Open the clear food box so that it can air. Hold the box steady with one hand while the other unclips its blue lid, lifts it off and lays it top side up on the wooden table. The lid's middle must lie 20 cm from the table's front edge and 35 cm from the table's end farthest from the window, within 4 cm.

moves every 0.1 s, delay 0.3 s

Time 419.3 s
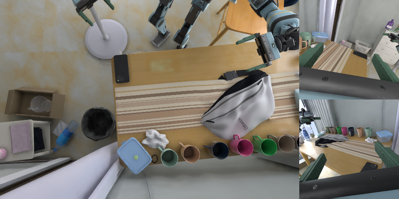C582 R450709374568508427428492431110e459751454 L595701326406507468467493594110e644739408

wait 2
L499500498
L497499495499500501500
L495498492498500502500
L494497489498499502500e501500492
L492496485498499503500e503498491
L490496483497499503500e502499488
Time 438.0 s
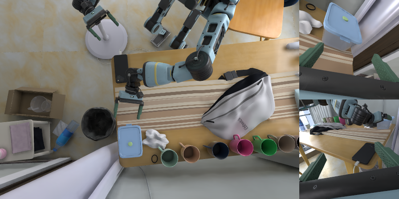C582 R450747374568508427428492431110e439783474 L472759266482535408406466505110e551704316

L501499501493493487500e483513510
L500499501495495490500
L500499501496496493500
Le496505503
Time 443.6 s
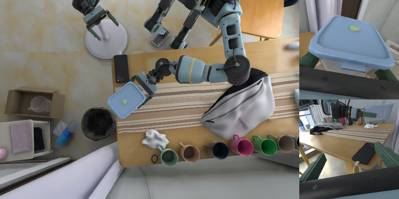C582 R450747374568507427428492431110e439783474 L478743289424525440438498578102e590699310

L500501516500519500500
L500501517500519500500
R500500498 L500500517500519501500
R501498489501498500500 L501500518500519501500
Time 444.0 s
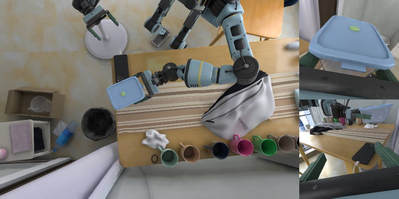C582 R450747374568507427428492431110e439783474 L477743296410524464462499593102e599702311

R502496479501495499500 L501500518500519500500
R502494467501492498500 L501500518500519500500
R502492459501490497500 L502500518500519500500
R503491454501489497500 L503501518500519501500
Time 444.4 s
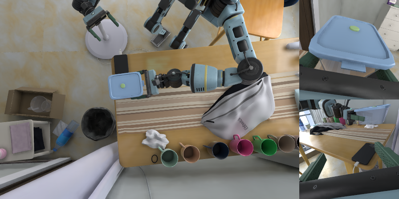C582 R450746372569508428429493430110e438782472 L477743304403523491490499600102e605708311

R503491453501489498500 L503500519500519501500
R503491455502490498500 L503500519500518501500
R502492460502491498500 L503500518500517500500
R502494468501493498500 L502500515500513500500
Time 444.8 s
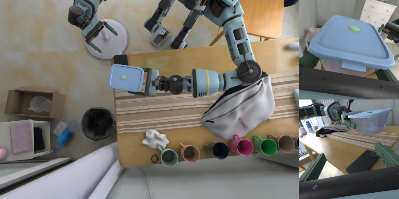C582 R451743355579506439439496421110e434777451 L478743312405523519519500598102e606717311

R501495478500495499500 L501500510500509501500
R501497489 L501499505500505501500
hold
R500501500
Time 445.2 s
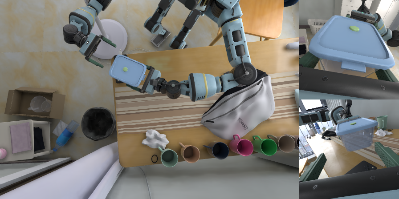C582 R452739338587504451451500413110e434765430 L479743319412523541542500591102e603721311

hold
hold
hold
R508501494499499497500
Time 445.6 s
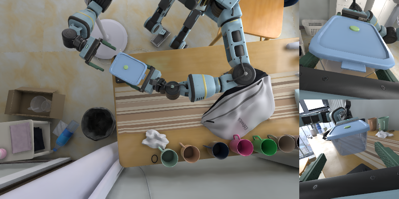C582 R452739335588504453453500412110e434763427 L479743320414522545546500589102e602722311

R517502488498498495500
R524503484497498495500
R526503484497499495500
R526502485498499497500
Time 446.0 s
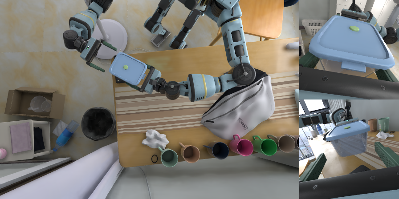C582 R455739333589501454454500411110e435763426 L479743321414522545546500589102e602722311

R525500486
R525499487
R525500488
R521500490
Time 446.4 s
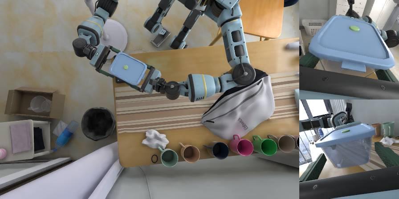C582 R465740327589494456456500410110e442765421 L479743320414522545546500589102e602722311

R517500491
R510500495
hold
hold
